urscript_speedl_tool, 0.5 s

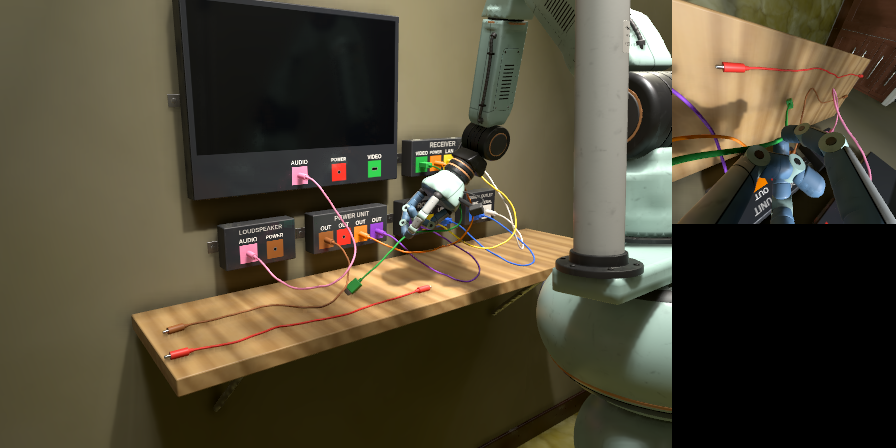R 149 247 1015, -65 74 -19, -71 -67 -19, 13, tips 0 28 102, 8 1 144, -8 1 144. Base. Camera 1171, 0 22 98, 100 1 0

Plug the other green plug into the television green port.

speedl(in_tool([0.003, -0.116, -0.008, 0.23, 0.00, 0.00]), a=5)
rq_move(255)
set_thumb([0.000, 0.000, 0.000])
set_index([0.000, 0.000, 0.000])
set_middle([0.000, 0.000, 0.000])
set_base([0.000, 0.000, 0.000])
